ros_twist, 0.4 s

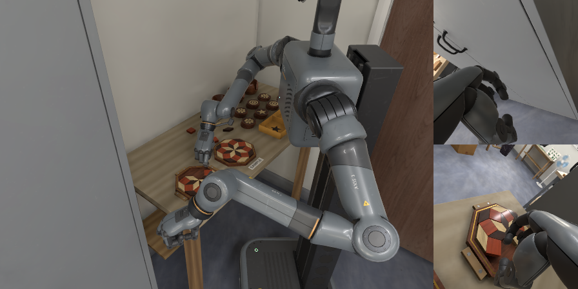R 394 -109 53, 1 -1 -100, 30 95 0, 12, tips 18 27 107, 26 66 108, 6 44 72, -13 41 64. L 446 364 172, 0 1 -100, -98 -18 -1, 13, tips 17 -26 108, 26 -67 109, 6 -44 74, -13 -40 67. Base. Camera 331 872 868, 2 -80 -59, -100 -1 -1

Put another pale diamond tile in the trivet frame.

right_twist: {linear: {x: 0.010, y: -0.144, z: 0.003}, angular: {x: 0.01, y: 0.02, z: -0.69}}
right_gripper: {position: 0.014}
right_thumb: {thumb_x: 0.000, thumb_y: 0.000, thumb_z: 0.000}
right_index: {index_x: -0.001, index_y: 0.001, index_z: 0.002}
right_middle: {middle_x: 0.000, middle_y: 0.000, middle_z: 0.000}
right_ring: {ring_x: 0.000, ring_y: 0.000, ring_z: 0.000}
left_twist: {linear: {x: 0.000, y: 0.000, z: 0.000}, angular: {x: 0.00, y: 0.00, z: 0.00}}
left_gripper: {position: 0.013}
left_thumb: {thumb_x: 0.000, thumb_y: 0.000, thumb_z: 0.000}
left_index: {index_x: 0.000, index_y: 0.000, index_z: 0.000}
left_middle: {middle_x: 0.000, middle_y: 0.000, middle_z: 0.000}
left_ring: {ring_x: 0.000, ring_y: 0.000, ring_z: 0.000}
cmd_vel: {linear: {x: 0.000, y: 0.000}, angular: {z: 0.000}}
